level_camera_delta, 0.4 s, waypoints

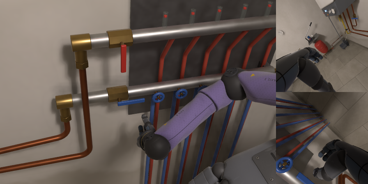R 47 796 749, -26 -1 97, 1 100 1, 33, tips 17 16 106, 26 64 107, 7 64 107. L 121 344 196, 0 100 0, 97 0 26, 83, tips 17 11 104, 26 -92 107, 7 -92 107. Camera 1634, 2 66 75, 100 -3 0

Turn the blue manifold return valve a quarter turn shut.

R495487516500500500498t500500500i500499500m500499500 L500500501
